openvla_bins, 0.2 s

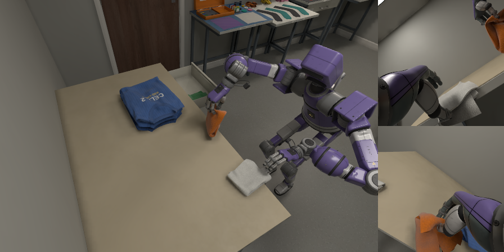R 132 -76 1078, -2 68 73, -88 34 -34, 8, tips 11 36 123, 22 59 125, 4 60 125, -13 56 122. L 370 188 1009, -72 68 16, 51 35 79, 66, tips 15 -6 125, 21 -88 125, 3 -87 125, -13 -88 121. Base. Camera 1697, 2 -69 -73

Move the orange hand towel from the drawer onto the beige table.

128 128 128 128 128 128 0 128 128 128 128 128 128 128 128 128 128 128 128 130 138 137 125 125 131 175 128 128 128 128 128 128 128 128 128 128 128 128 128 128 128
